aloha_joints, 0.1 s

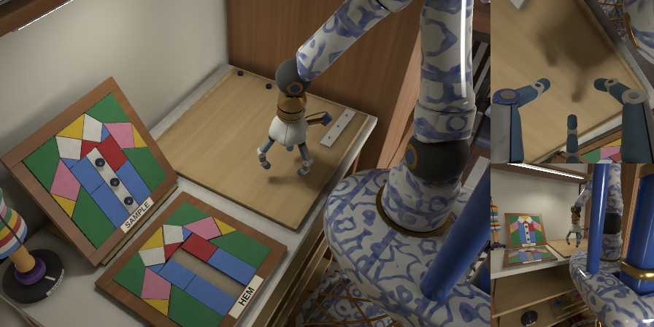R joints 40 18 58 137 -29 37 -75, 360 65 61, 2 -2 -100, -44 90 -3, 77, tips 0 -47 147, 40 23 147, -40 23 146. Torso joints 527. Base. Camera -59 680 845, 46 -51 -73, -75 -66 -1
[0.693, 0.313, 1.017, 2.383, -0.503, 0.639, -1.315, 0.54, 0.000, -0.047, 0.147, 0.040, 0.023, 0.147, -0.040, 0.023, 0.146, 0.527, 0.000, 0.000, 0.000]

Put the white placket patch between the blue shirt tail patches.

[0.882, 0.264, 0.980, 2.412, -0.419, 0.615, -1.382, 0.55, 0.000, -0.046, 0.147, 0.040, 0.023, 0.147, -0.041, 0.024, 0.146, 0.527, 0.000, 0.000, 0.000]
